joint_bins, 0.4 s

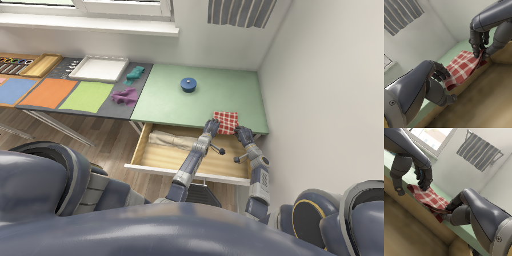R joints 8 -6 13 71 107 -43 -118, 501 -212 812, 66 24 -71, 67 24 71, 0, tips 14 37 126, 19 52 126, 4 51 126, -13 47 121, -28 49 109. L joints 83 -26 -93 65 -14 0 -14, 507 -90 804, 49 -18 -85, -80 29 -53, 50, tips 14 -14 125, 21 -79 125, 4 -79 125, -13 -80 121, -28 -82 110. Torso joints 662. Base. Head 7 60. Camera 98 7 1506, 49 6 -87, 12 -99 0

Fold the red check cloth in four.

128 128 128 128 128 128 128 0 128 128 128 128 128 128 128 128 128 128 128 128 128 128 128 134 139 115 99 131 195 137 134 129 128 128 128 128 128 128 128 128 128 128 128 128 128 128 128 128 128 128 128 128
